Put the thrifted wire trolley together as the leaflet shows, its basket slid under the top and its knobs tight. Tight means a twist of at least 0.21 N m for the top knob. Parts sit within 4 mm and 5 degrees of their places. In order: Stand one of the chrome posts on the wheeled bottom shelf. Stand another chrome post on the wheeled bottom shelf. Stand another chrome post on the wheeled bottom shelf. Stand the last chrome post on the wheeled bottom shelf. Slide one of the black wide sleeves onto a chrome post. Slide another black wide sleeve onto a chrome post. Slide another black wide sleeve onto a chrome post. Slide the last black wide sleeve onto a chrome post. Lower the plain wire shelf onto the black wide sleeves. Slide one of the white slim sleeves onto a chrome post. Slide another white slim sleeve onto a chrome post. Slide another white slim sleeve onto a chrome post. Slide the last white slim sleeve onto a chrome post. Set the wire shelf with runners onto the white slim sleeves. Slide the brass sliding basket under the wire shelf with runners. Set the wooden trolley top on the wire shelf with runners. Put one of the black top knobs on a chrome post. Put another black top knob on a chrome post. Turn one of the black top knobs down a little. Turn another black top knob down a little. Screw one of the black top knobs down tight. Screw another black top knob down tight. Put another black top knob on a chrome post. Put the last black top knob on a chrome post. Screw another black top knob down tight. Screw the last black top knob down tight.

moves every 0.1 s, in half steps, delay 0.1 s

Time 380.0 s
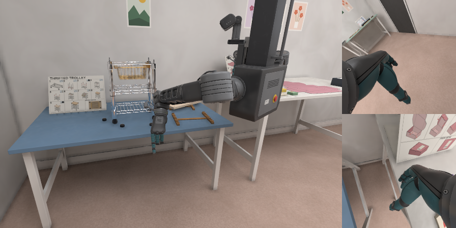C519 R642573690470584455547554570063t515499625i520595627m507559610r488564613e705522624 L484612451500600499507501600071t515512623i515397625m506456575r490460566e537534408

Rm500491474r502485461
Rm501498490
Rm501499495r500500493
Rr500500497
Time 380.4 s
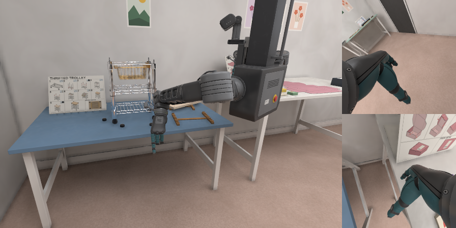C519 R642573690470584455547554570072t515488623i515605624m506544576r490540568e705522624 L484612451500600499507501600071t515512623i515397625m506456575r490460566e537534408

hold
hold
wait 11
R506500484505492503500t501506502i500495502 L495494518502510501500t500494502i500503501
R511502467509484508500t501510502i500489502 L490490536504518501500t500489502i500505501
